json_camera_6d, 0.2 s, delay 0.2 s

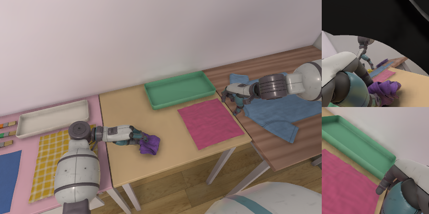R 337 -6 875, 0 64 77, -39 -71 59, 46, tips 21 13 153, 21 103 155, 8 54 93. L -90 157 796, 64 41 65, -75 50 42, 0, tips 22 -56 152, 23 -84 154, 9 -56 78. Base. Camera 751, -1 -64 -77
{"right": {"position": [0.337, -0.006, 0.875], "rotation": [-0.919, 0.304, -0.251, -0.394, -0.708, 0.586], "gripper": 0.046, "thumb": [0.021, 0.013, 0.153], "index": [0.021, 0.103, 0.155], "middle": [0.008, 0.054, 0.093]}, "left": {"position": [-0.090, 0.157, 0.796], "rotation": [0.155, 0.764, -0.626, -0.754, 0.501, 0.425], "gripper": 0.000, "thumb": [0.022, -0.056, 0.152], "index": [0.023, -0.084, 0.154], "middle": [0.009, -0.056, 0.078]}, "base": [0.000, 0.000, 0.000]}

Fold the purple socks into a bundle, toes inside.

{"right": {"position": [0.337, -0.006, 0.874], "rotation": [-0.919, 0.304, -0.251, -0.394, -0.708, 0.586], "gripper": 0.046, "thumb": [0.021, 0.013, 0.153], "index": [0.021, 0.103, 0.155], "middle": [0.008, 0.054, 0.093]}, "left": {"position": [-0.093, 0.158, 0.797], "rotation": [0.155, 0.763, -0.627, -0.746, 0.507, 0.432], "gripper": 0.000, "thumb": [0.023, -0.070, 0.147], "index": [0.025, -0.069, 0.150], "middle": [0.009, -0.055, 0.079]}, "base": [0.000, 0.000, 0.000]}
